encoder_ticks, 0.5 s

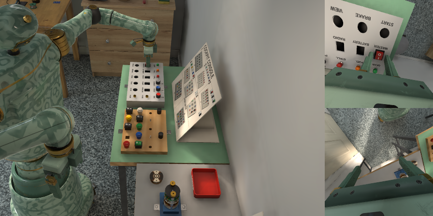R joints 148 59 -120 111 -102 116 -172, 424 -308 260, 0 0 -100, 0 100 0, 110. L joints 105 91 -106 86 119 -96 41, 379 610 42, -1 1 -100, -28 96 1, 33. Torso joints 297. Base. Camera 763 -707 969, -16 72 -68, 96 26 5
3730,2719,678,3307,887,3363,87,110,3246,3081,837,3024,3406,951,2511,33,297,0,0,2048

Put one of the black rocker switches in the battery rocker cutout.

3730,2720,677,3307,887,3362,87,110,3257,3081,853,3029,3423,907,2535,33,298,0,0,2048
